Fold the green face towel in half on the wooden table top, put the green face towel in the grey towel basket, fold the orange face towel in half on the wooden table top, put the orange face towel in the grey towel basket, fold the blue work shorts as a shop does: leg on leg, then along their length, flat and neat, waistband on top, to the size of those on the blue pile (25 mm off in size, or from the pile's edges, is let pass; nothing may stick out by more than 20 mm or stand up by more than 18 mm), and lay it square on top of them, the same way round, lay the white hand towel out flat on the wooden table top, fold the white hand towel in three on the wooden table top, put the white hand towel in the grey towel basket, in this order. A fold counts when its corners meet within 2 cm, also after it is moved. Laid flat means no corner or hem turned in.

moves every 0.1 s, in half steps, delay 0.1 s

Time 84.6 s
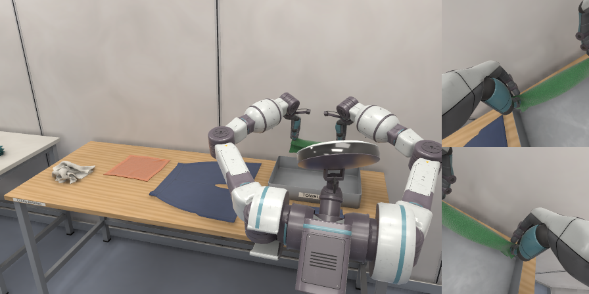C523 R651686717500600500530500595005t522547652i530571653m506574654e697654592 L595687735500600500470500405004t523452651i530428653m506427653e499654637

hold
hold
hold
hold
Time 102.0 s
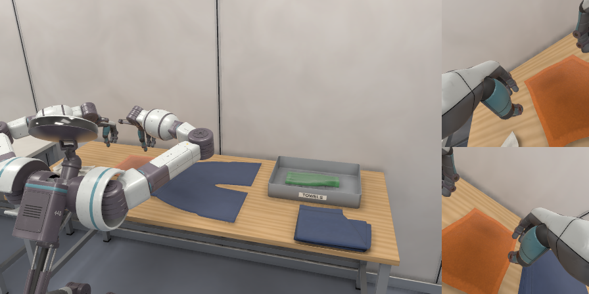C523 R392703751501600503527497596037t521530653i530587655m506587654e476660651 L336704767501600503473503404037t521471653i530413655m506413655e224661688

R510518500 L508518503
R514530501500502500500 L514530505
R520538500 L518538506500502500500
R520542500500502500500 L519542504
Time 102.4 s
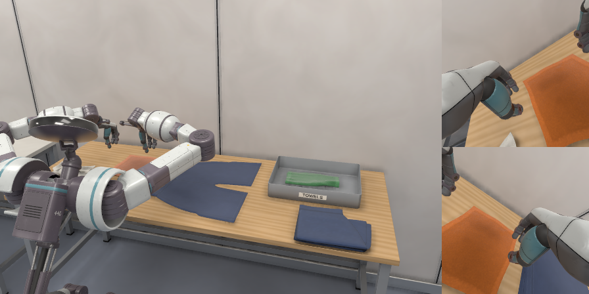C523 R394706751501600503527497596037t521530653i530587655m506587654e477662650 L337707767501600503473503404037t521471653i530413655m506413655e225662689

R518544499e510518493 L516542505500502500500
R514544498500502500500t501501500i500498500m500499500e510516493 L515542503e509522509
R514542498t500499500i500499500e511516491 L515544503
R514542498500502500500t501501500i500498500 L513544502500502500500
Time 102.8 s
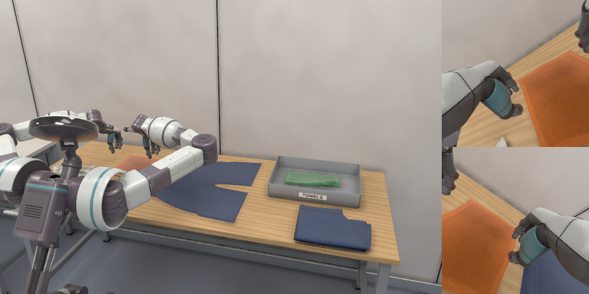C523 R398715751501600503528497596037t521530653i530587655m506587654e479666648 L341716768501600503472503404037t521471653i530413655m506413655e228665691

R513542499t500500501i500501500 L513542502
R511544498500502500500 L510544500
R510544497 L508544499
R508544499 L506544499
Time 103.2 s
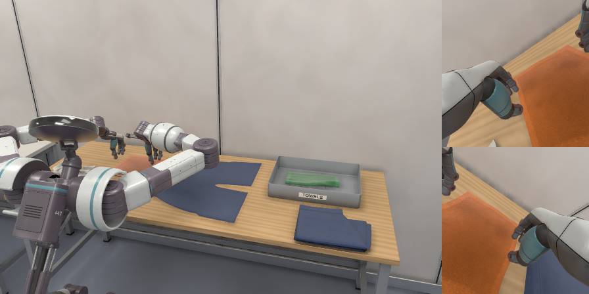C523 R401724750501600503529497596036t521530653i530586655m506586654e481671647 L344725768501600503471503404037t521471653i530413655m506413655e230668692

R507544498e505518496 L507544498500502500500e505524504
R504540498e501514498 L506540499
R503536500e500514500 L503536500
R500528500 L500526500
